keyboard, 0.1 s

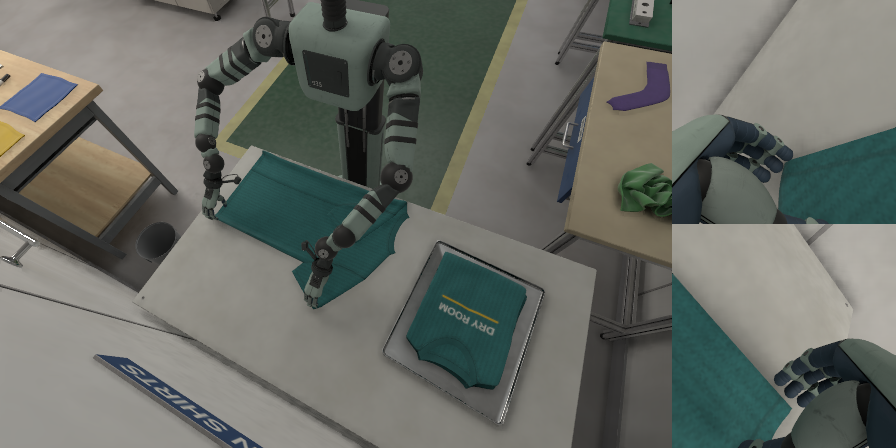R -533 1028 608, -1 100 -1, -44 -2 -90, 49, tips 13 9 105, 18 71 106, 3 70 105, -10 71 102. L -148 1027 280, -1 100 -1, 44 1 90, 53, tips 12 -7 105, 18 -72 105, 3 -72 105, -11 -72 102. Base. Camera 1859, -7 89 46, 100 8 0

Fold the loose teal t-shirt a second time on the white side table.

R> a1 f2 s2 x8 L> f2 s1
